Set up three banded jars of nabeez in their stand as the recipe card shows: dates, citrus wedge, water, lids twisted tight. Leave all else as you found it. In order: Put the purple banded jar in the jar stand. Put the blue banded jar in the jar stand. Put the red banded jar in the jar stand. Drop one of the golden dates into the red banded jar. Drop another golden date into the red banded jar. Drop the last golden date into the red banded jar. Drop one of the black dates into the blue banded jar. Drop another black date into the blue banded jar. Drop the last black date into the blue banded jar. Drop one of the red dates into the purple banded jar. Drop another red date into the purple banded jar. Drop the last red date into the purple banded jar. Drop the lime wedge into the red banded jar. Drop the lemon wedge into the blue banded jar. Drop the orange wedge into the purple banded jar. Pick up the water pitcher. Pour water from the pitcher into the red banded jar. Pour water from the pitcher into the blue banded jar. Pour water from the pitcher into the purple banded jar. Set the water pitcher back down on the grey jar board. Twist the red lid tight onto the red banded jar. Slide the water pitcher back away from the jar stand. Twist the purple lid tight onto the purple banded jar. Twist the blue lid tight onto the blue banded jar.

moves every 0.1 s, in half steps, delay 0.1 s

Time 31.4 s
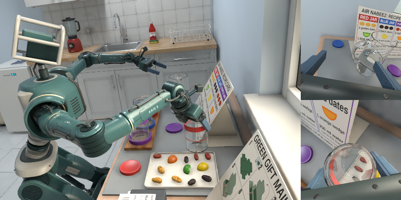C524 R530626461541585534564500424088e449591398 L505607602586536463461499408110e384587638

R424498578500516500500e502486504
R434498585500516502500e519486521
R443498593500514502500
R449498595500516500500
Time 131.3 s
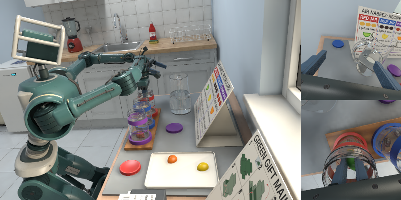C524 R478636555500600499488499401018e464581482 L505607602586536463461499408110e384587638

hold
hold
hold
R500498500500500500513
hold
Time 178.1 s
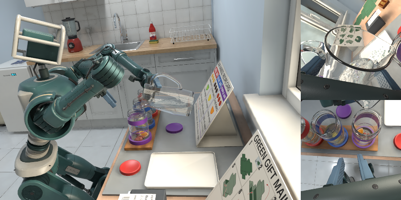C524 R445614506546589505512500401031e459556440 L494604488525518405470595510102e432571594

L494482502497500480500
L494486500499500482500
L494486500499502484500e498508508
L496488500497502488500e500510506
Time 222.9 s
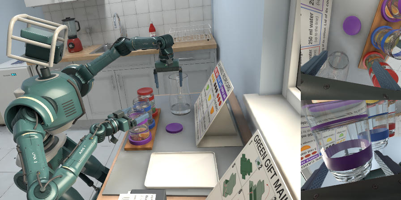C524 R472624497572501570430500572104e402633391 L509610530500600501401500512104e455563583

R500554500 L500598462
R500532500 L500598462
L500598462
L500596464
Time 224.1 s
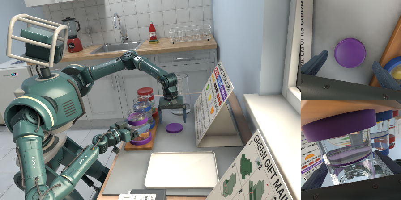C524 R472635496572501570430500572104e396641393 L509649515500600500401500512104e464580573

L502518500
L502534500
R502500500 L502542500
L502536498
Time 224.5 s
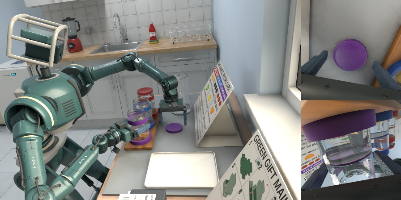C524 R472635496572501570430500572104e396641393 L510653515500600500401500512104e464582572

L502524498
L500510500
hold
R500500500500500500460 L500498500500500500460
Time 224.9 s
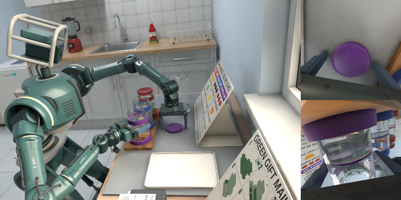C524 R472635496572501570430500572104e396641393 L510658515500600500401500512104e464585572

R500500500500500500460 L500498500500500500460
R500500500500500500460 L500500500500500500460
R500500500500500500460 L500500500500500500460
R500500500500500500490 L500500500500500500490
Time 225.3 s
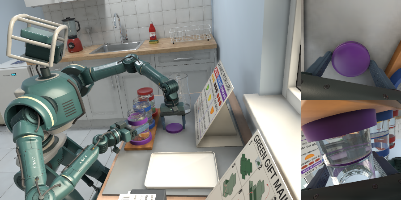C524 R472635496572501570430500572088e396641393 L510657515500600500401500512086e464585572

R500500500500500500490 L500500500500500500490
R500500500500500500490 L500500500500500500490
hold
hold
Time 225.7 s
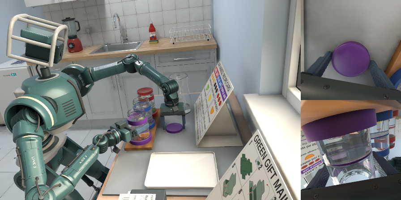C524 R472635496572501570430500572088e396641393 L510657515500600500401500512086e464585572

hold
hold
L496488498
L490470495
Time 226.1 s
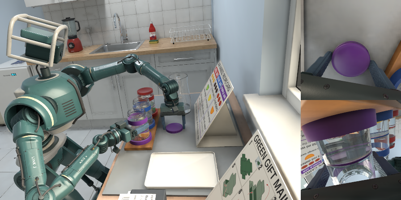C524 R472635496572501570430500572088e396641393 L510657515500600500401500512086e464585572

L482442491
L475420487
L469406484
L465400484
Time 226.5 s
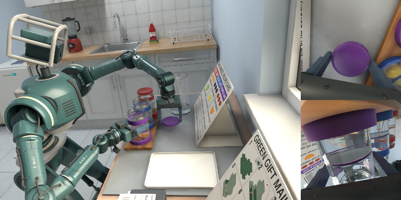C524 R472635496572501570430500572088e396641393 L505642512500600500401500512086e462576573

L465396482e480442499
L463398482e480442495
L453406476e478446493
L442416471500500498500
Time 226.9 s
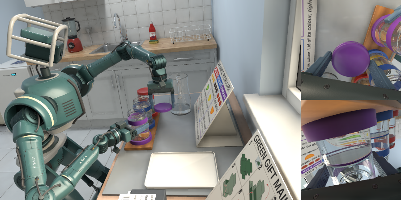C524 R472635496572501570430500572088e396641393 L498623509500600501401500512086e459567573

L430430461500500494500
L420448456500500490500
L412466454500500490500
L414480454498500490500
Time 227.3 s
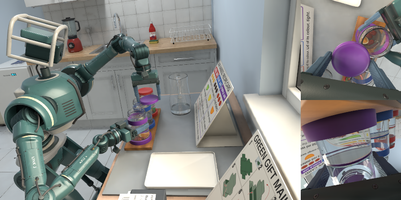C524 R472635496572501570430500572088e396641393 L482610501506600501401506512086e454557572

L428502462498500490500
L449522473498502492500
L473534485500502494500
L490536495500500496500
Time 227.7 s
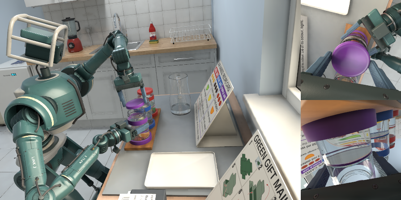C524 R472635496572501570430500572088e396641393 L468611494513599499402513513086e451552569

L498524498
hold
hold
hold
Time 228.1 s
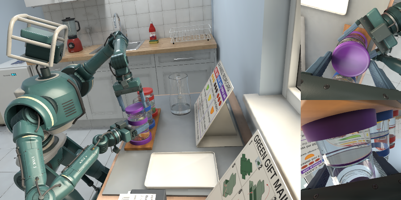C524 R472635496572501570430500572088e396641393 L468615493514599499402514513086e452552568

L502506500e498496500
L504512500
L506510500
L508506498
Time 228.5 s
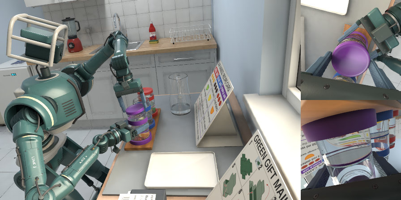C524 R472635496572501570430500572088e396641393 L468617493514599499402514513086e452552568

L508502498500500502500
L504504500500500508500
L504506500501500512500
L502508500501500516500
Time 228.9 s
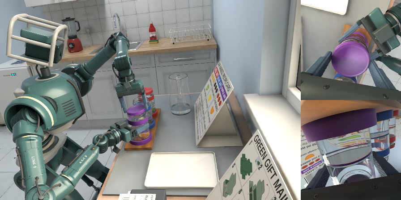C524 R472635496572501570430500572088e396641393 L469617493510600500401510513086e453554568

L500508500501500514500
L500508500500500510500
hold
L500502500
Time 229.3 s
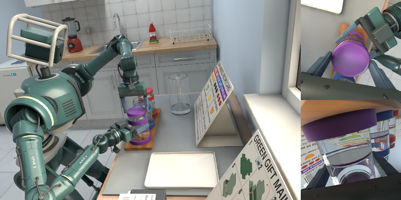C524 R472635496572501570430500572088e396641393 L469619493500600500401500513086e455557567

hold
hold
L500502500500512500500
L500506500500534500500
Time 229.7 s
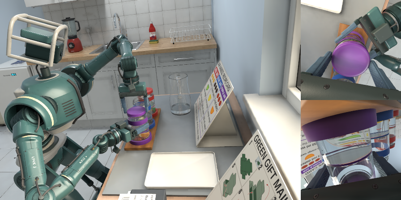C524 R472635496572501570430500572088e396641393 L469619493500600501401500513086e455557567

L500508500500560498500
L500508500500580500500
L502506500500592500500
L502506500500598498500
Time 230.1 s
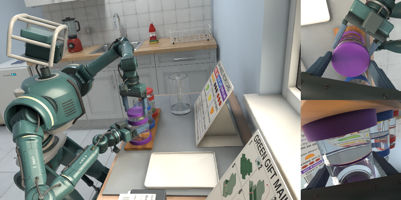C524 R472635496572501570430500572088e396641393 L469619493500600501417500556086e457560567

L502506500500598500500
L502506500500598500500
L502506500500598500500
L502506498500596500500
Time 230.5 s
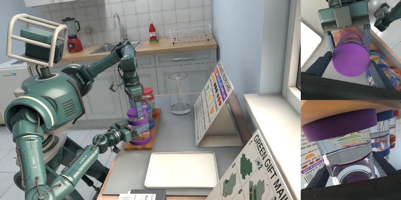C524 R472635496572501569431500572088e396641393 L469620493500600501480499598086e460567568

L502504498500588500500
L500504498500580500500
L500504498500570500500
L498504500500556500490
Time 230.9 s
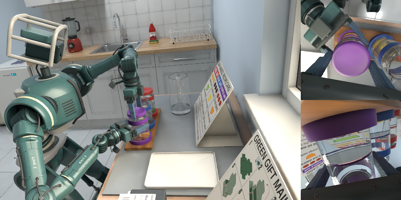C524 R472635496573501568432500573089e395642394 L469620493500600501533499594086e461571568

L498504500500544500490
L500504500500532500490
hold
hold
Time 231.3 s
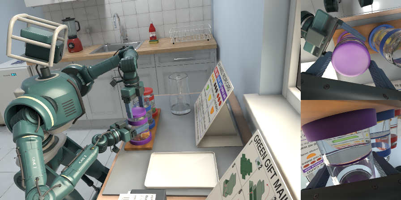C524 R472635496573501568432500573088e395642394 L469620493501600501550499586085e462572568

hold
hold
L500500500500500500500
hold
